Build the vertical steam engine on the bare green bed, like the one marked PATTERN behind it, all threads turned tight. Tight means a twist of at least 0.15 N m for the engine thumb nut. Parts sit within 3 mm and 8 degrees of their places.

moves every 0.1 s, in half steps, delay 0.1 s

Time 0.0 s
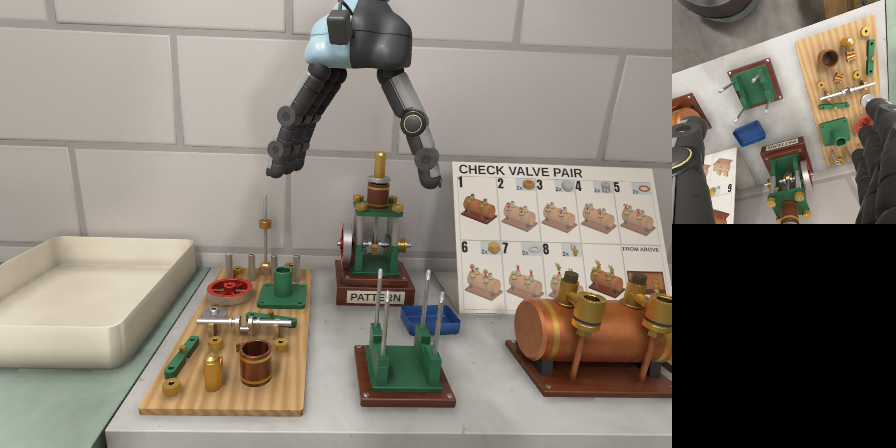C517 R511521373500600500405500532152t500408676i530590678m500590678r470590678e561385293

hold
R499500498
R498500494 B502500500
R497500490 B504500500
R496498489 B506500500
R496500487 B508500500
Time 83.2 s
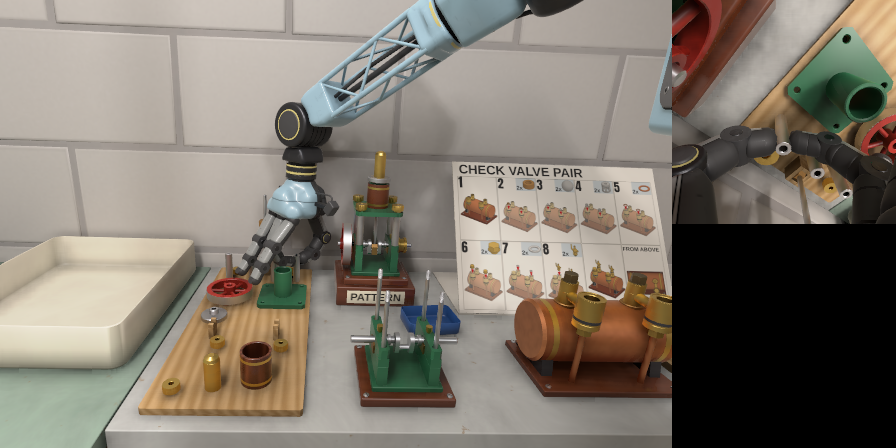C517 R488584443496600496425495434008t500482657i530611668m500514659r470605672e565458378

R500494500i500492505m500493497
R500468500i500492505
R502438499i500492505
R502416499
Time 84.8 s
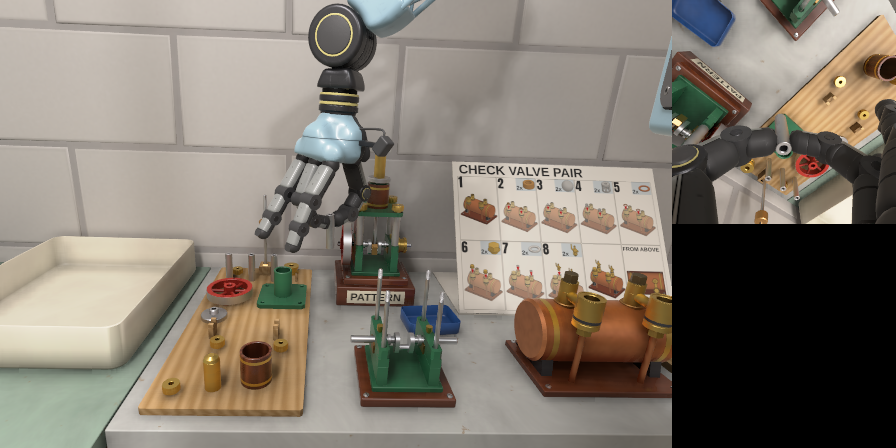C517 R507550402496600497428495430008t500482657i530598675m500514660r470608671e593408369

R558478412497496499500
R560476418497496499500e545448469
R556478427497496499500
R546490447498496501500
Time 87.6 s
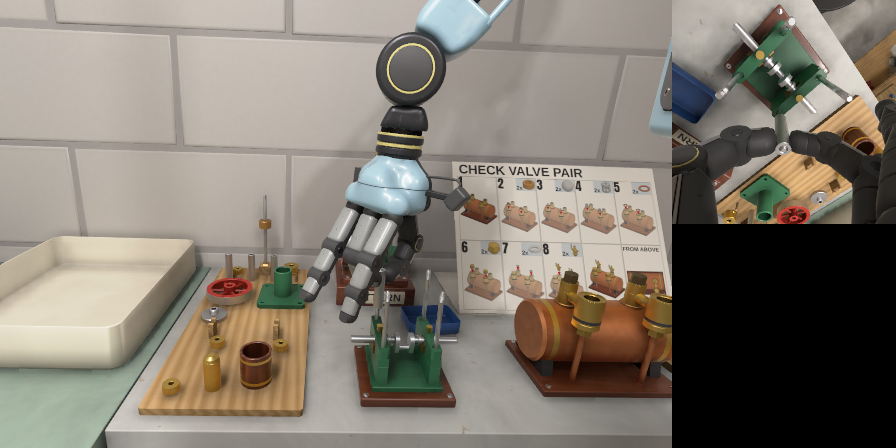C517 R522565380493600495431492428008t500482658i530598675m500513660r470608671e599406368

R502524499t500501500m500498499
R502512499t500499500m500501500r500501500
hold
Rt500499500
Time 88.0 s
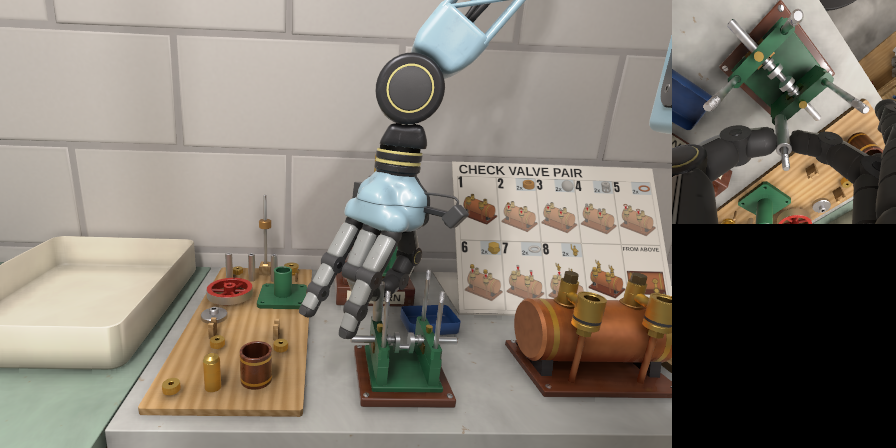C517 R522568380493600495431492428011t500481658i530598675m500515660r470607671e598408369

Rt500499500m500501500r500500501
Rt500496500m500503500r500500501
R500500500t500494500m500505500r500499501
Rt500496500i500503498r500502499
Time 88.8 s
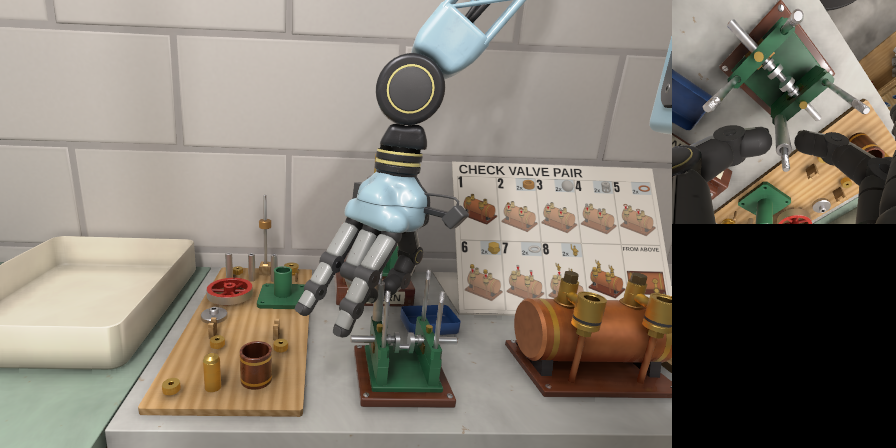C517 R522568380493600495431492428020t500477658i530616664m500520660r470619662e598408369

Ri500510492
R502496499i500507495r500504496
R502490499r500503497
R500464500r500504496
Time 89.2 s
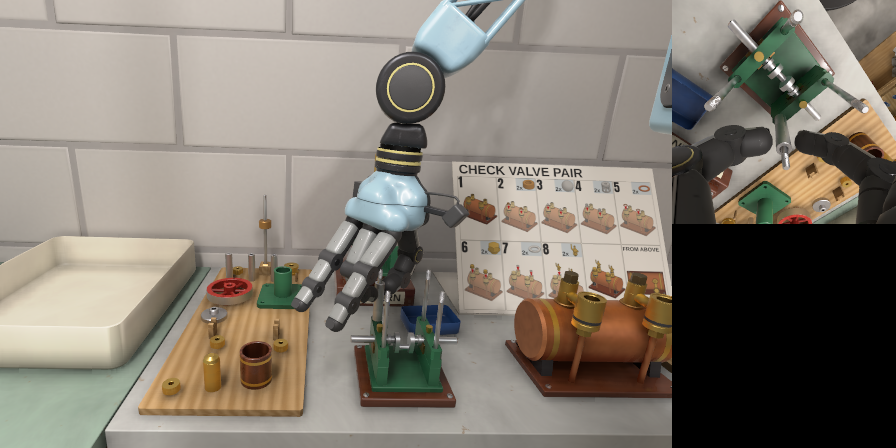C517 R523567380493600495431492428020t500477658i530624657m500520660r470621660e599408369

R497440503
R478440517503500501500
R459462536503500503500
R438496556506500504500r500503497e478530516
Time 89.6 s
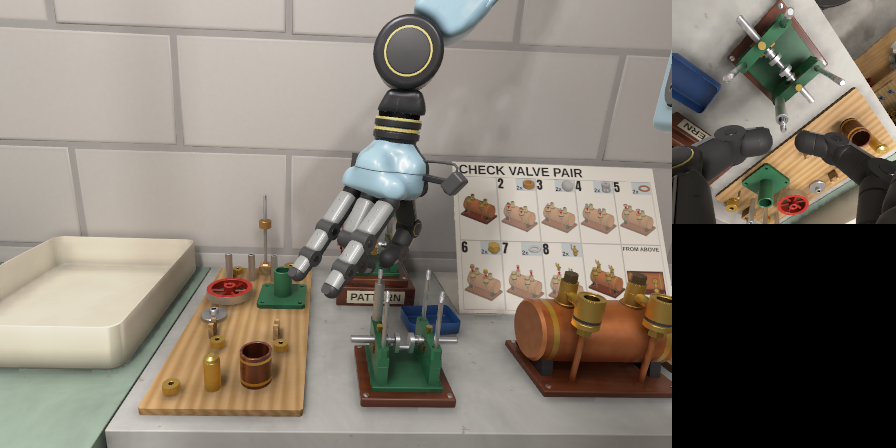C517 R518556384492600497431492428020t500477658i530624657m500520660r470621660e599402366

R428520571506500506500t500498500m500502500e464552526
R426532576508500506500e454556527
R428532582508500506500m500502500e454558525
R431530585508500506500r500503497e457562524
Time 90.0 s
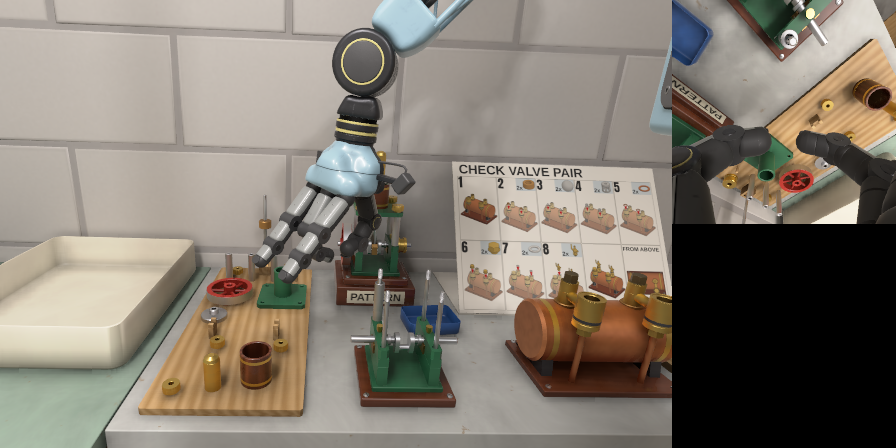C517 R503561399489599501432493427023t500476658i530624657m500522660r470620661e591413371

R436528588508500506500e461564523
R439526591508500506500
R441526592508500506500r500503497
R442526594508500506500
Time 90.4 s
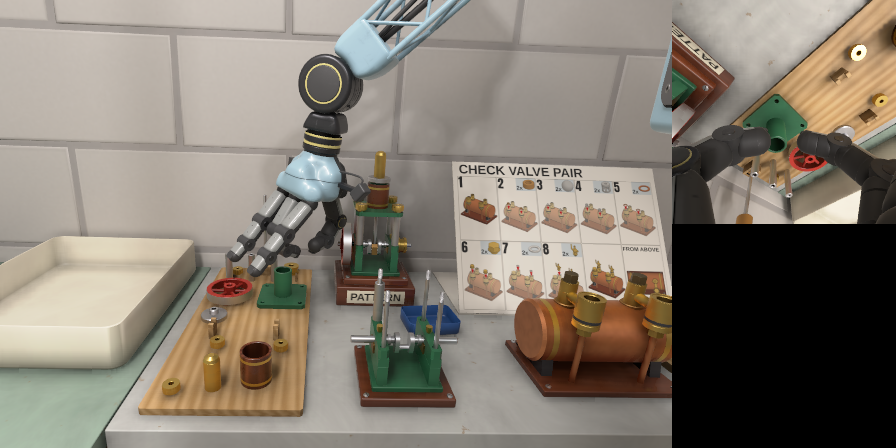C517 R490567418485599505432493427024t500475658i530624657m500522660r470619662e583427376

R445526596508500506500r500503497
R446522595508500504500r500503497
R450522587508500504500
R463528567e465566503
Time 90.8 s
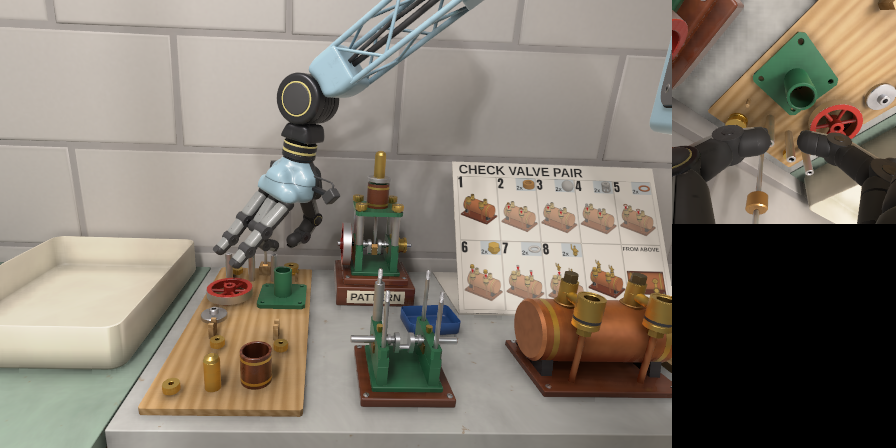C517 R479572437483598508432494427024t500475658i530624657m500523660r470616665e574442378

R478532543505502503500r500506495
R490522522
hold
Rr500505496
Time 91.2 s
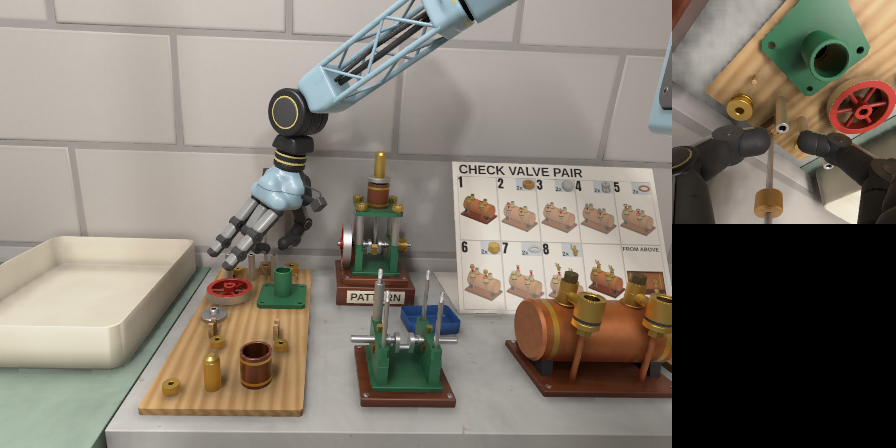C517 R476576443482598510432495427024t500475658i530624657m500523660r470618663e570450378

Rr500505496
R502504499r500505496
R502516499r500504496
R501530497t500502500m500498500r500502498
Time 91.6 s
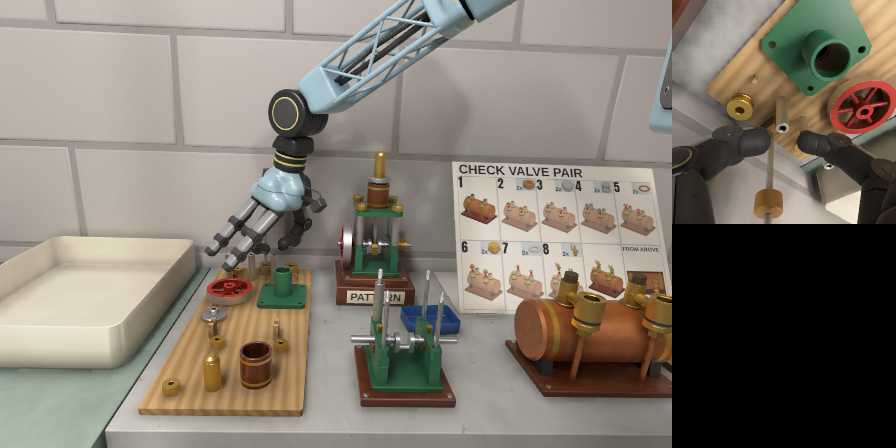C517 R476578443482598510432495427024t500475658i530624657m500523660r470623659e570451378

R499536498501498502500t500505500m500495500
R499530498
R502516499t500504500m500495500
Rt500503500m500495500
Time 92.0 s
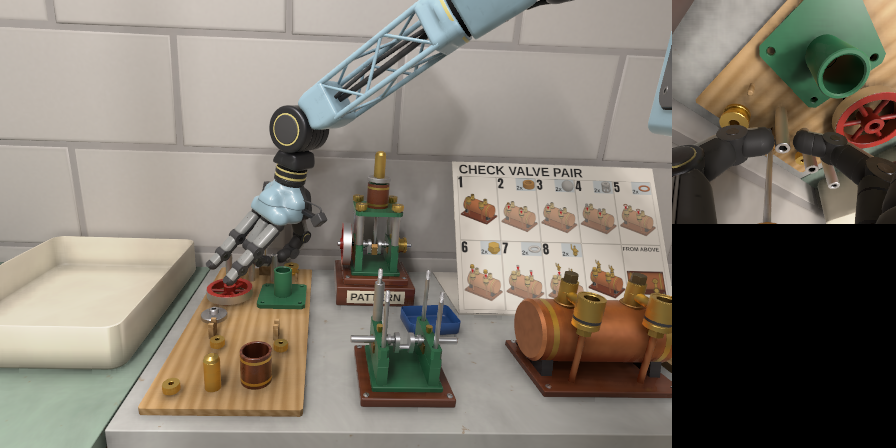C517 R476584443481598510433495426015t500480658i530624657m500518660r470622660e569455378

Rt500503500m500495500
R500500500t500504500m500495500
Rt500500499m500498499r500502498
Rt500501498i500496503m500495497r500499501
Rt500502497i500493506m500494495r500494504
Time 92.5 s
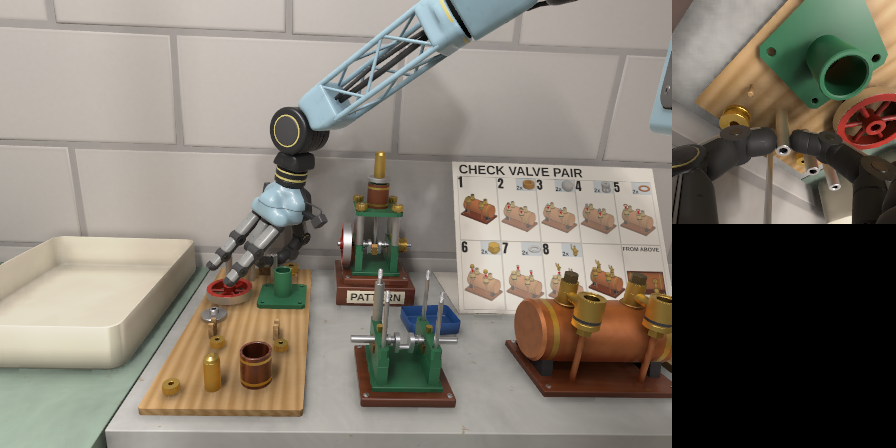C517 R476584443481598511433495426010t500481658i530624658m500515661r470621660e569455378

Ri500492506r500492506
Rt500505498i500492506m500493497r500492506
Ri500492506m500494498r500492505
Ri500492505r500492505
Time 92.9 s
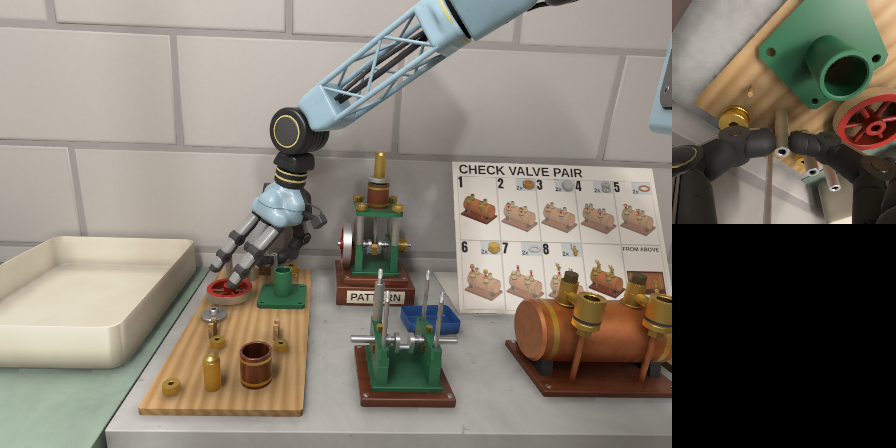C517 R476584443481598510433495426009t500481657i530614665m500513659r470613667e569455378

Ri500492505m500493497r500492505
Rt500503499i500495503m500494498
Rt500501499i500502499m500498499r500501499
Rt500499500i500505497m500501500r500505497
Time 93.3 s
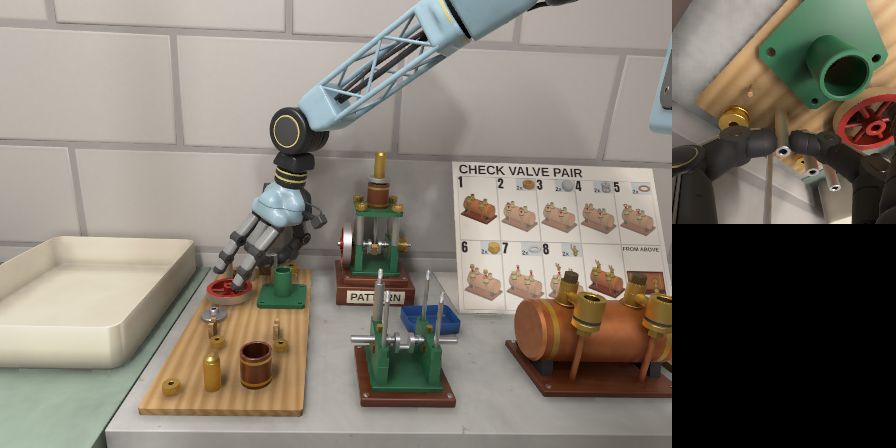C517 R476584443481598510433495426009t500482657i530606670m500514660r470604672e569455378

Ri500505497
Rt500499500
Rt500499500m500501500
Rt500496500m500503500
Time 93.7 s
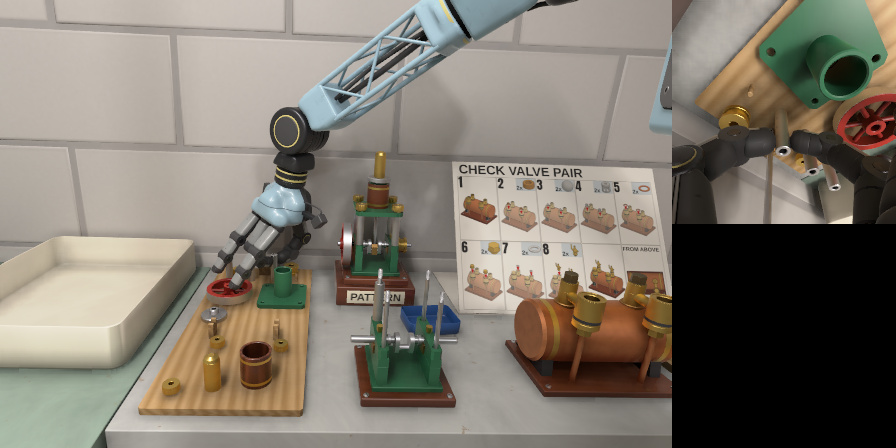C517 R476584443481598510433495426012t500480657i530612667m500515660r470609669e569455378

Rm500504499
Ri500501499r500501499
Rt500499500i500507495m500502500r500508494
Rt500501500i500509493r500511492
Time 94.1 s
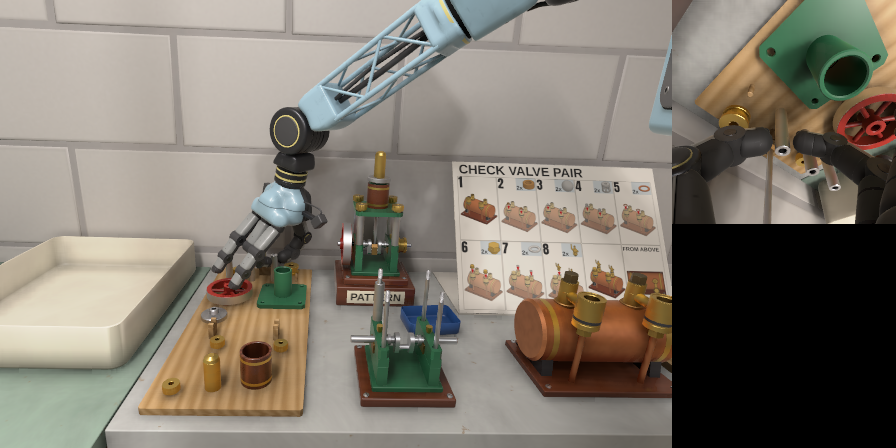C517 R476584443481598510433495426019t500477657i530614666m500519659r470611667e569455378

R499498503i500509493r500511492
R495498504t500503500i500507494m500499500r500509493
Rt500505500m500495500
hold
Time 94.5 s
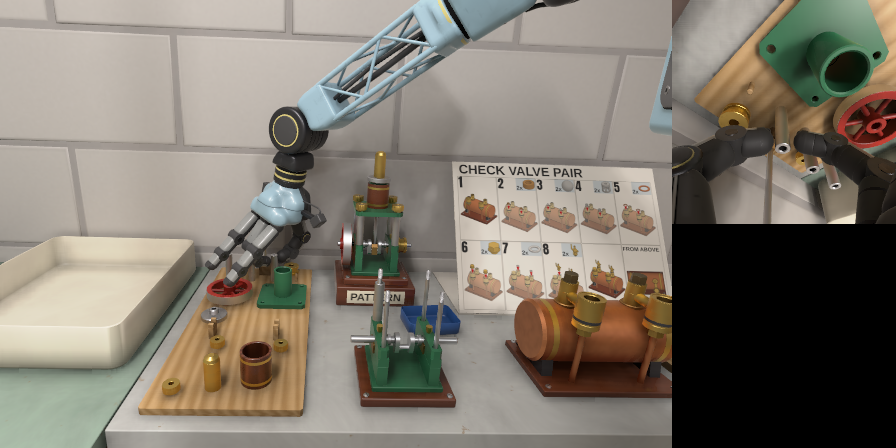C517 R475584443481598510433494426015t500479657i530623658m500518660r470624658e568455378

Rt500504500m500495500
Rt500499500m500499500
Rt500500499i500499501m500497498r500499500
Rt500502498i500493506m500495497r500496503
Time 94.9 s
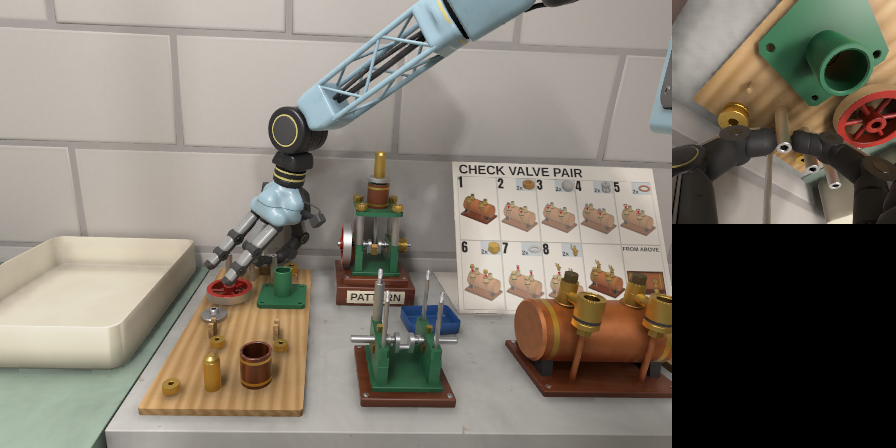C517 R475584443481598510433495426011t500481658i530624657m500515660r470623659e568455378

Rt500504498m500493497r500493506
Ri500492506m500494497r500493505
Rt500505498i500492506m500494497r500494504
Ri500492506r500495503
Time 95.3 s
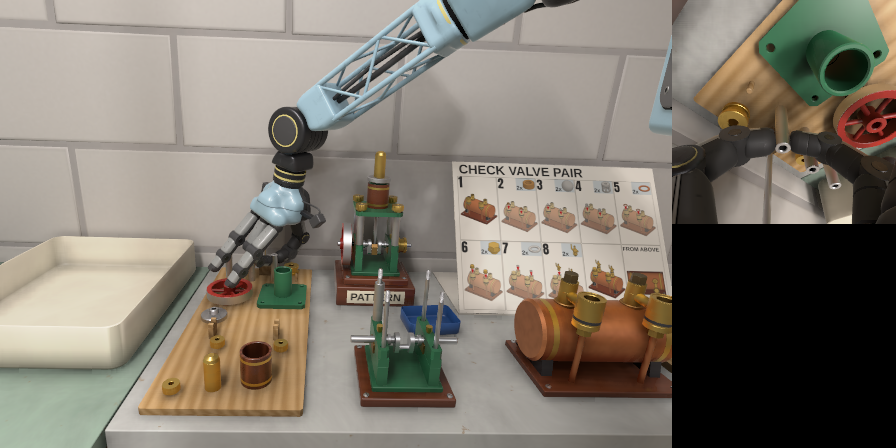C517 R475584443481598510433495426009t500481657i530615665m500514659r470612667e568455378

Ri500492505m500494497r500492505
Ri500492505m500493497r500492505
R500492500i500492505r500492505
R502464499i500492505
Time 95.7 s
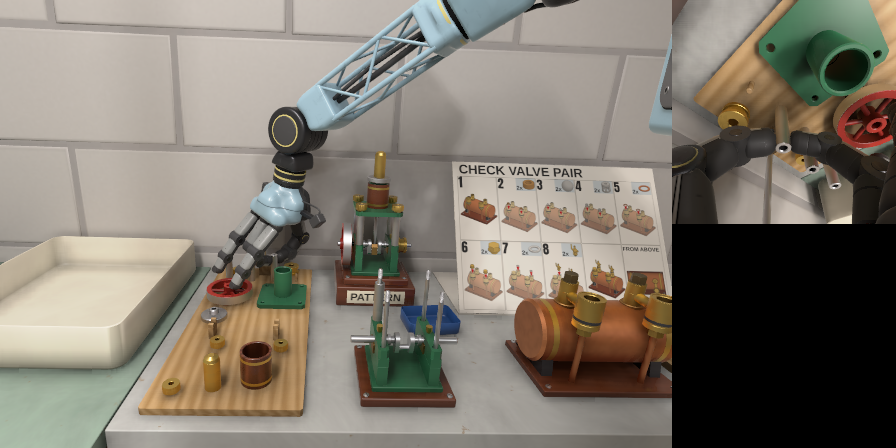C517 R475583443481598510433495426009t500482657i530605671m500514659r470603673e568455378

R504434494
R514416477e531424498
R525418454e545414496
R541436430e552406492
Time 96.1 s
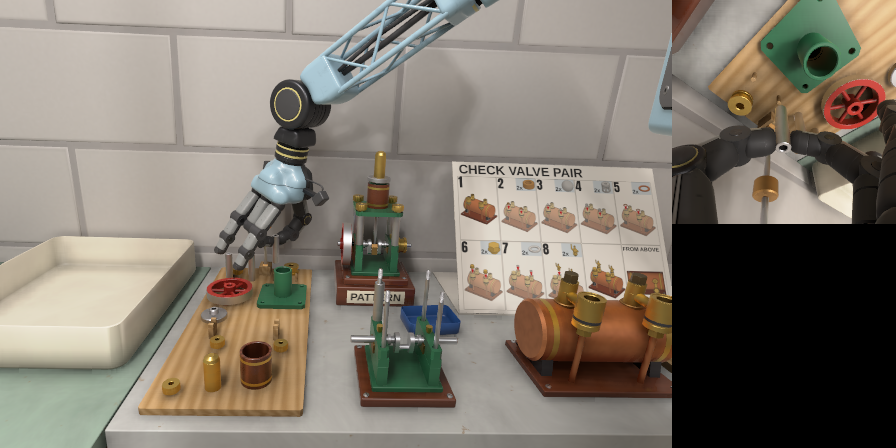C517 R478569439481597511432495426009t500482657i530599675m500514659r470601674e574440378

R553456411e555406487
R559468401e553412483
R559470401497500499500e548416478
R558470399e540418475
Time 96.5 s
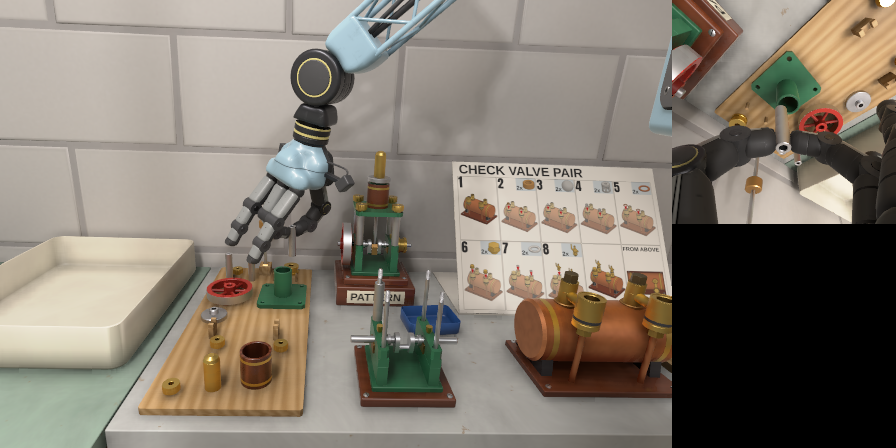C517 R489560420480597512432495426009t500482657i530599675m500514659r470601674e585421374

R558472399e535420472
R558472399e529420467
R559472401e524422465
R559472401e521424462
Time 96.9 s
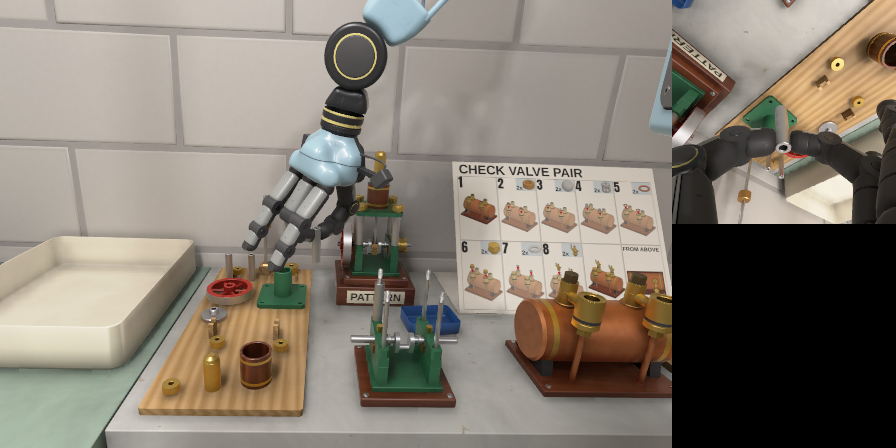C517 R501554399481597511432495427009t500482657i530599675m500514659r470601674e590403367

R556470400e516424459
R558470399e513426456
R559472401e508428453
R555474404e506434452
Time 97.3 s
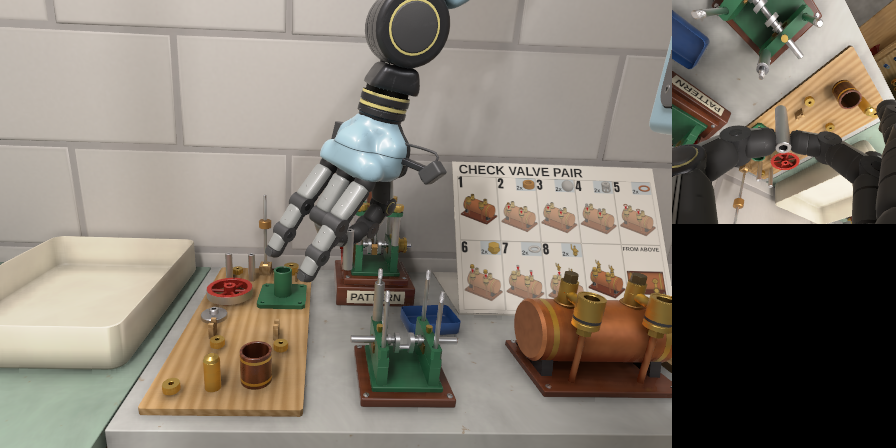C517 R513548379480597511432495427009t500482657i530599675m500514659r470601674e592386357

R552476412e507444456
R539488431e508466472
R525502454
R512508479
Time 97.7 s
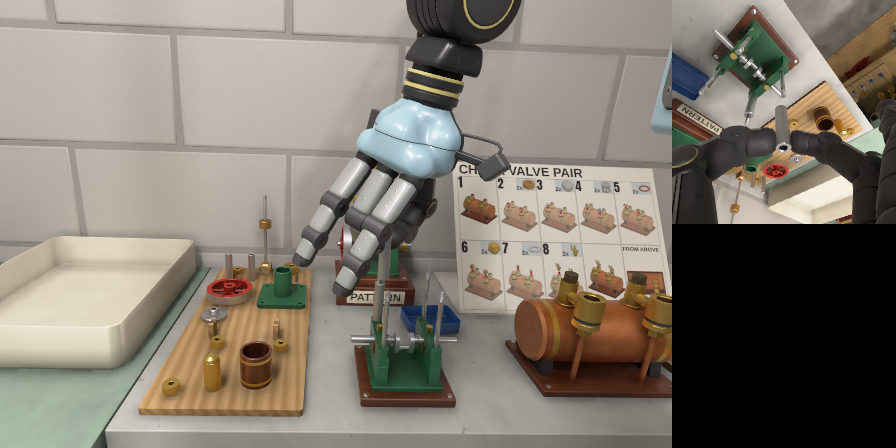C517 R521545364481597511432495426009t500482657i530599675m500514659r470601674e594378351

hold
hold
hold
hold
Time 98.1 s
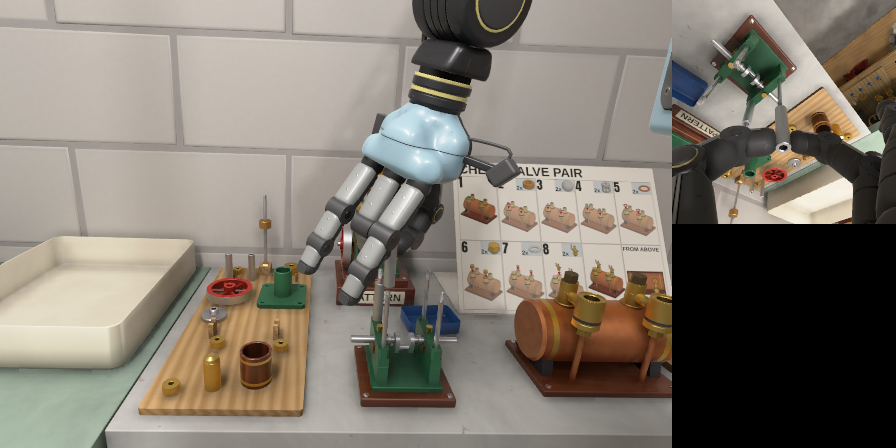C517 R522546363481598510432495426009t500482657i530599675m500514659r470601674e594378351

R503504501501500502500
R504508501499500504500
R504510501500500506500
R503510501
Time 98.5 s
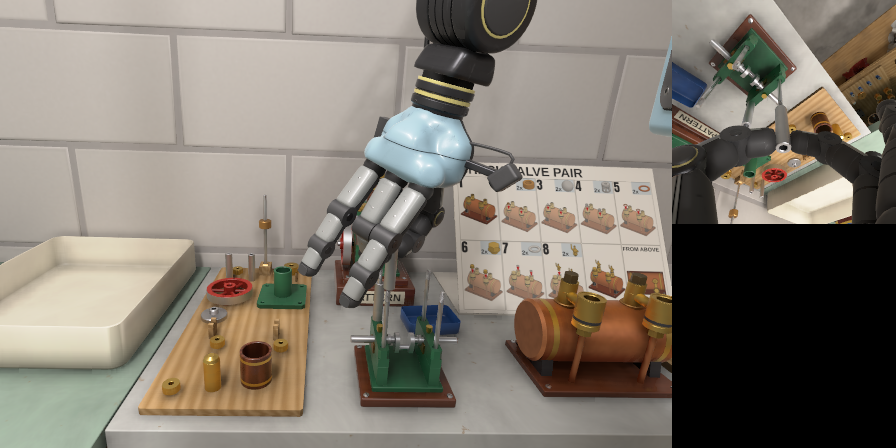C517 R522547364479597510433493426009t500482657i530599675m500514659r470601674e596380352

R499512498
R499510498
R500508500
hold
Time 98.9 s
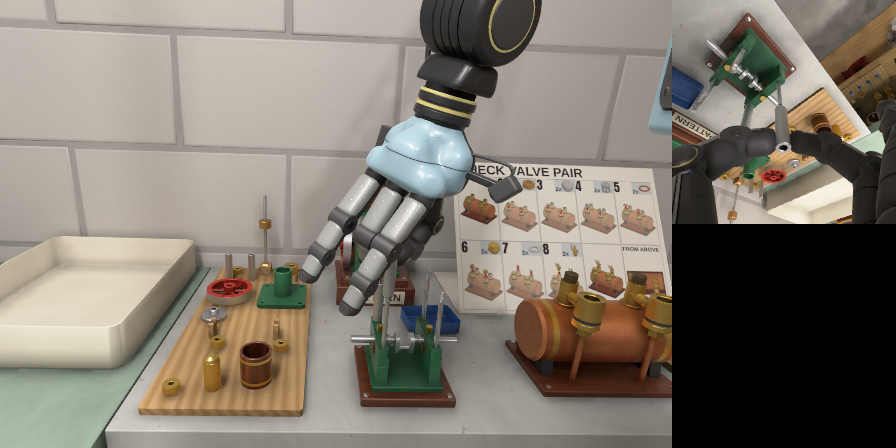C517 R522549364478597510433493426009t500482657i530599675m500514659r470601674e597383354

hold
hold
R500518500
R500536500
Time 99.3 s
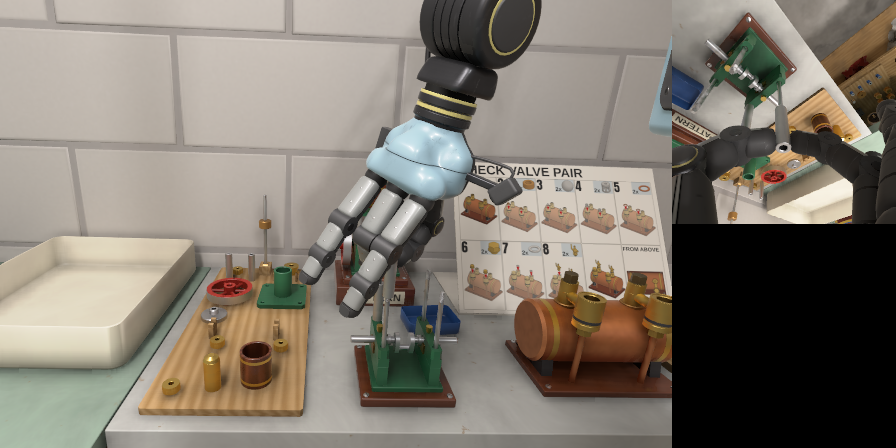C517 R522551363478597511433493426009t500482657i530599675m500514659r470601674e598384355

R500546500
R500544500
R501542497
R502542499
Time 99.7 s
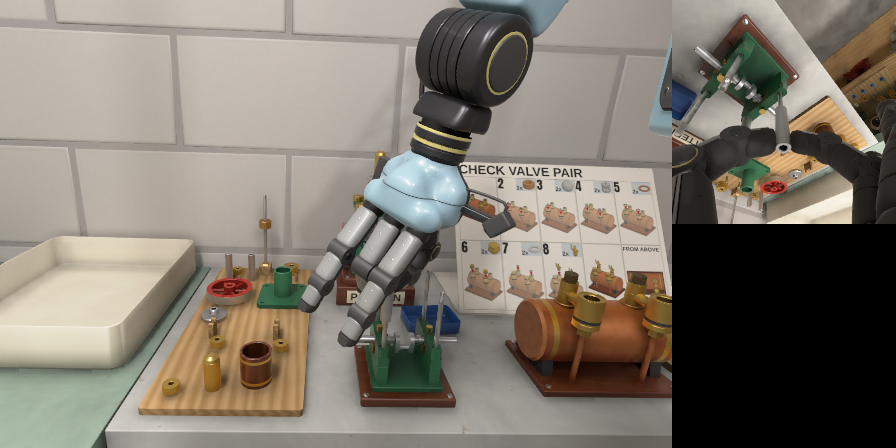C517 R522560363478597510433492426009t500482657i530599675m500514659r470601674e600395362

R502540499
R502534499t500503499m500495498
R502522499t500501499m500498499
R502512499t500499500m500500499
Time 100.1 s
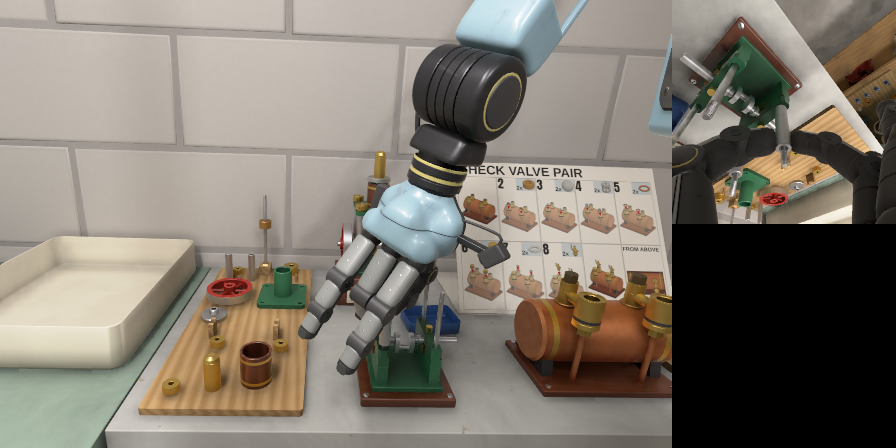C517 R522567364478597510433493426009t500482657i530599675m500514660r470601674e602404367

Rm500501500
Rt500499500
Rt500499500m500501500
R500500500t500496500m500503500
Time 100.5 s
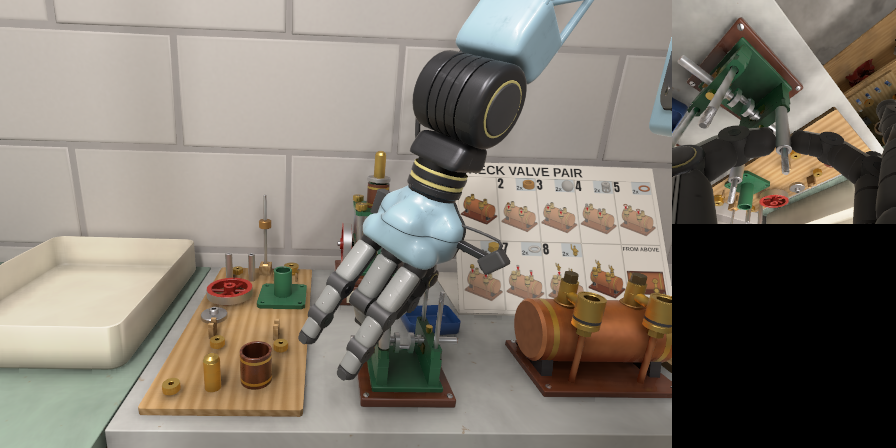C517 R522568364478597510433493426012t500480657i530599675m500516660r470601674e602405367

Rt500495500m500504500
Rt500497500i500503498r500503498
Rt500499500i500514491r500513492
R500498500i500515490m500501500r500518488
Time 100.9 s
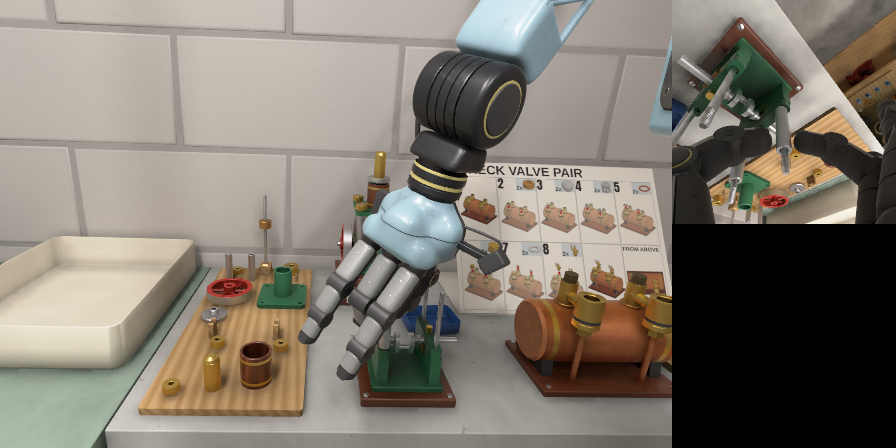C517 R522568364478597510433493426020t500477657i530604672m500520660r470605672e602405367

R500496500t500501501i500516489r500516488
Ri500513490r500509493
Ri500509493r500507494
Ri500506495
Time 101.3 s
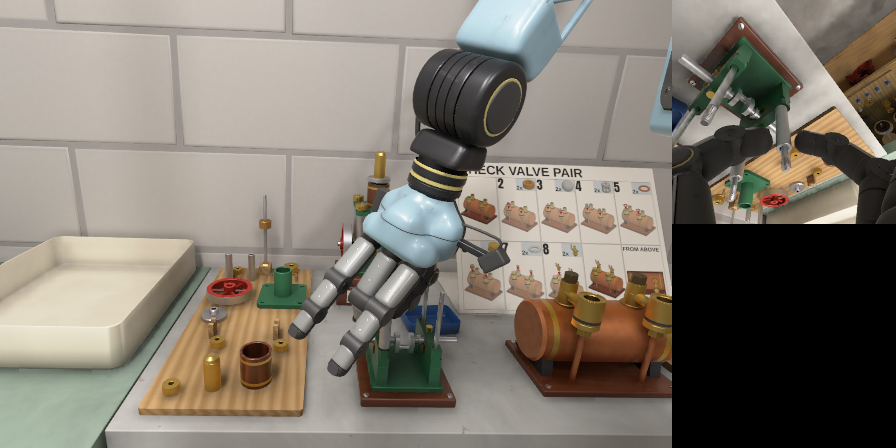C517 R522567364478597511433493426019t500477658i530621660m500520660r470622659e602404367

R500494500r500502498
R497468503r500502498
R492440507499498498500t500499500m500502500
R481436521499494496500t500498500r500503497
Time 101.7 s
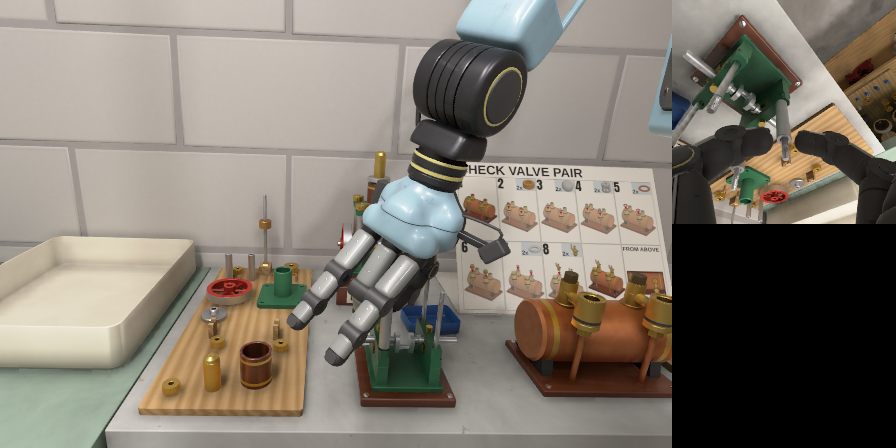C517 R522561364478597510433493426020t500477658i530624657m500520660r470622659e599396363

R465450536501492496500m500502500
R456466552501492496500r500504497e447464479
R447482563500490494500e472506505
R440494570498488494500r500502498e490540526
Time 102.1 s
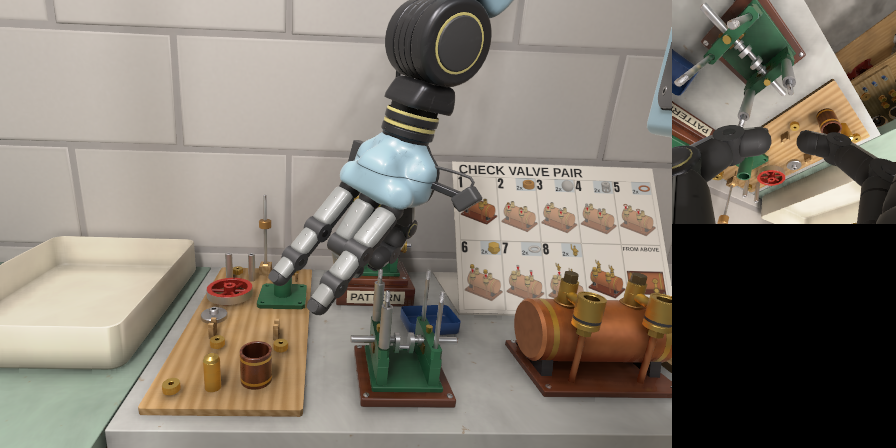C517 R513553374481598509438495422023t500476658i530624657m500522660r470624657e588388358

R432502576498486492500e493560538
R426504583499484492500e490570541
R424504585501484491500e479572538
R424504585502484493500
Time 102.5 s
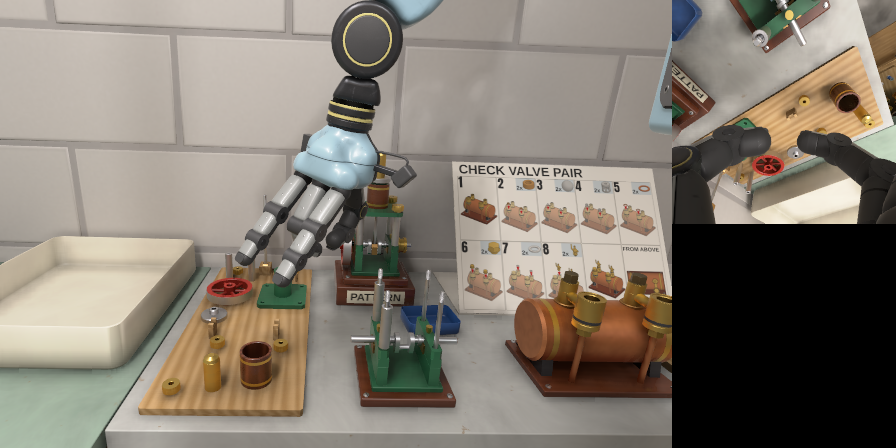C517 R498554391486599506446498416023t500476658i530624657m500522660r470625657e586402366

R423502586502484493500
R423502586502484493500
R423502586501484491500
R423504586502484493500
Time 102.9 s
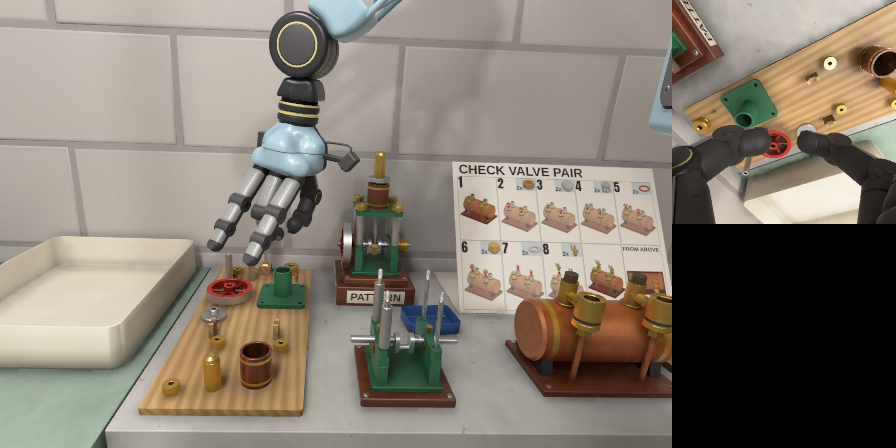C517 R482555409491600504457500410023t500476658i530624657m500522660r470625657e576417372

R423504586502484493500e431578514
R424504585502484493500
R428502582502486493500
R432502576504488492500
